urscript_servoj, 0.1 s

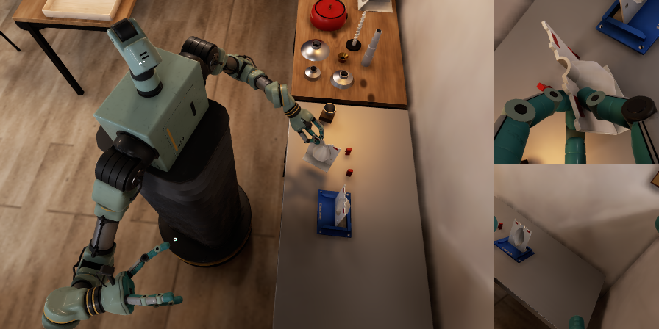R joints -10 39 74 128 -91 102 -143, 292 -401 492, 76 64 -7, 64 -77 -4, 142, tips 0 -82 147, 71 41 147, -71 41 147. L joints -4 41 -8 131 44 -78 138, 466 299 181, 76 -10 -64, -14 -99 -1, 0, tips 0 9 146, 5 -5 145, -5 -5 145. Torso joints 487. Base. Camera 517 -401 1290, -21 39 -90, 91 42 -3
servoj([-0.1817, 0.6739, 1.2935, 2.2373, -1.5921, 1.7747, -2.4971]) # right
rq_move(0) # right
set_thumb([0.000, -0.082, 0.147]) # right
set_index([0.071, 0.041, 0.147]) # right
set_middle([-0.071, 0.041, 0.147]) # right
servoj([-0.0673, 0.7147, -0.1478, 2.2815, 0.7635, -1.3637, 2.4078]) # left
rq_move(255) # left
set_thumb([0.000, 0.009, 0.146]) # left
set_index([0.005, -0.005, 0.145]) # left
set_middle([-0.005, -0.005, 0.145]) # left
set_torso([0.487])
set_base([0.000, 0.000, 0.0000])

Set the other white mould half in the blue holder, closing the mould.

servoj([0.0355, 0.7869, -0.2432, 2.2733, 0.9226, -1.3090, 2.2723]) # left
rq_move(196) # left
set_thumb([0.000, -0.019, 0.127]) # left
set_index([-0.025, 0.014, 0.116]) # left
set_middle([0.023, 0.013, 0.117]) # left
set_base([0.000, 0.000, 0.0006])
